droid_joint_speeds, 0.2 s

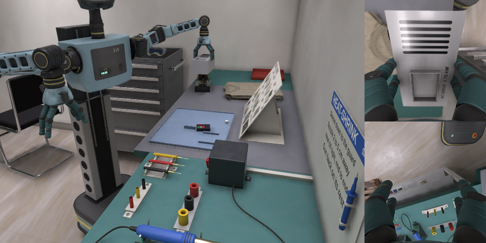R joints 14 99 -2 112 -78 98 111, 379 -424 219, 0 0 -100, 0 100 0, 112, tips 19 -66 131, 19 66 131, -19 66 131, -19 -66 131. L joints 83 116 -69 83 92 -105 -15, 210 673 227, 0 -1 -100, -95 -30 0, 95, tips 19 56 132, 19 -56 132, -19 -56 132, -19 56 132. Torso joints 659. Base. Camera 1188 -839 602, -55 72 -42, 80 60 -2

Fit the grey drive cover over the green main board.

[0.01, 0.00, -0.01, 0.00, 0.00, 0.00, 0.00, 0.00, 0.000, 0.000, 0.000, 0.000, 0.000, 0.000, 0.000, 0.000, 0.000, 0.000, 0.000, 0.000, -0.08, -0.08, -0.02, -0.59, -0.09, 0.08, 0.01, 0.28, 0.000, 0.000, 0.000, 0.000, 0.000, 0.000, 0.000, 0.000, 0.000, 0.000, 0.000, 0.000, 0.000, 0.000, 0.000, 0.00]
